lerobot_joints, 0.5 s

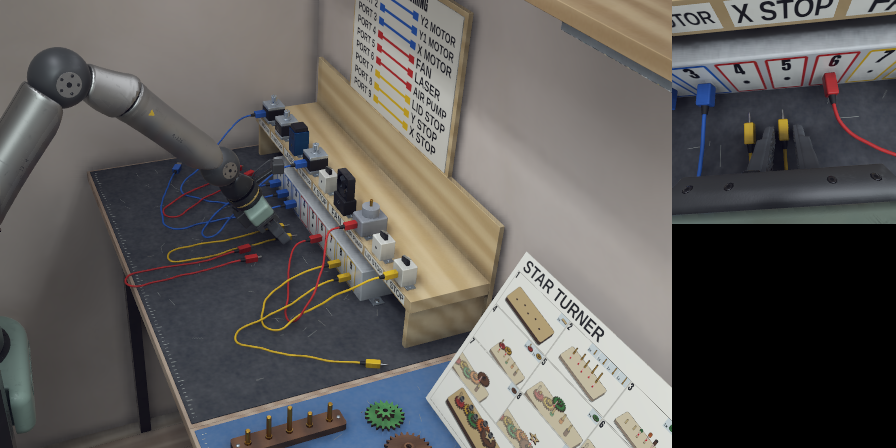R joints 64 35 -11 101 -6 10 19, 203 -629 18, 5 -57 -82, -100 -8 0, 22. Torso joints 434. Camera -1267 -195 1025, 79 -30 -54, -33 -94 4
{"j1.pos": 64.4, "j2.pos": 35.2, "j3.pos": -11.5, "j4.pos": 101.3, "j5.pos": -6.2, "j6.pos": 10.1, "j7.pos": 19.1, "grip.pos": 20, "t1.pos": 434.4}

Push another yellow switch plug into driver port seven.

{"j1.pos": 64.5, "j2.pos": 34.5, "j3.pos": -11.4, "j4.pos": 101.2, "j5.pos": -6.2, "j6.pos": 10.8, "j7.pos": 19.0, "grip.pos": 0, "t1.pos": 434.5}
